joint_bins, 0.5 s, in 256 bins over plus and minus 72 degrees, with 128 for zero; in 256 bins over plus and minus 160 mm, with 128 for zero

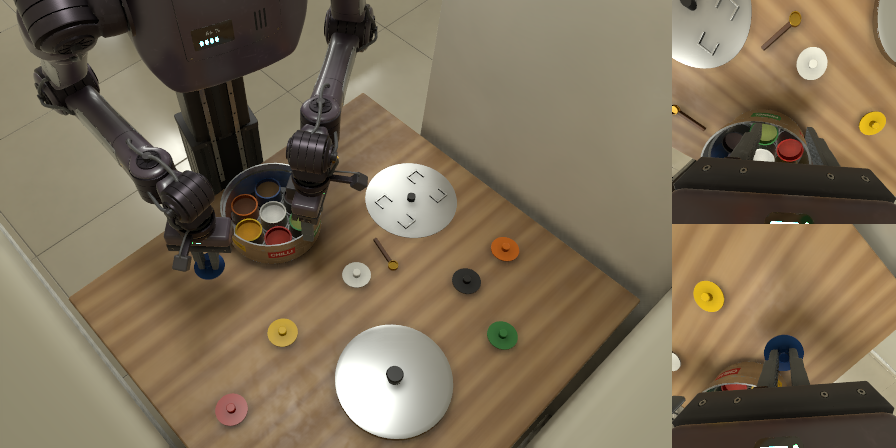R joints -35 8 -12 129 -10 -94 55, 262 -162 970, 0 0 -100, -50 -86 1, 15. L joints -18 14 -37 120 -1 -98 89, 270 54 966, 0 0 -100, 74 -67 0, 62. Torso joints 931. Base. Camera 907 -237 2016, -48 26 -84, 47 88 0

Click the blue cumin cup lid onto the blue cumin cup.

132 150 98 132 117 128 139 0 141 109 162 110 127 126 96 143 128 128 128 128
